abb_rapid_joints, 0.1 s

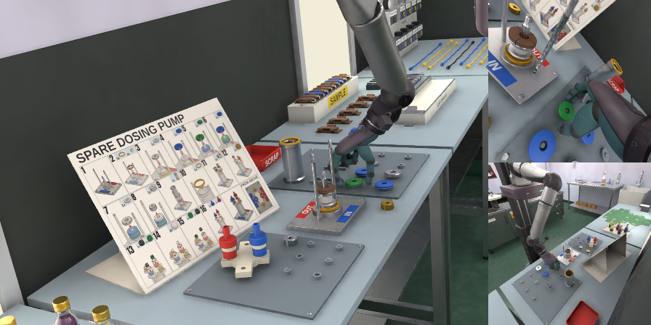R joints 2 100 -32 85 -36 -57 34, 481 -158 825, 1 -3 -100, 97 26 0, 52, tips 15 13 124, 24 80 125, 6 80 125, -10 41 63, -21 39 58. Torso joints 976. Base. Camera -12 1119 1369, 50 -80 -32, -86 -49 -13
MoveAbsJ [1.8,100.4,-32.2,85.5,-36.0,-56.9,33.6], vmax, fine, tool0;
g_MoveTo 52.0;
Set_thumb [15.1,12.9,124.5];
Set_index [23.9,79.8,125.3];
Set_middle [6.1,80.0,125.3];
Set_ring [-9.7,41.4,63.4];
Set_little [-21.4,39.1,58.3];
Set_torso [975.9];
Set_base [0.0,0.0,0.0];

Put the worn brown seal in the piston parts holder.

MoveAbsJ [1.4,98.2,-32.7,88.0,-36.9,-57.5,33.8], vmax, fine, tool0;
g_MoveTo 52.3;
Set_thumb [14.8,12.3,124.5];
Set_index [24.0,80.3,125.3];
Set_middle [6.0,80.4,125.2];
Set_ring [-9.7,40.9,64.6];
Set_little [-21.4,39.1,60.0];
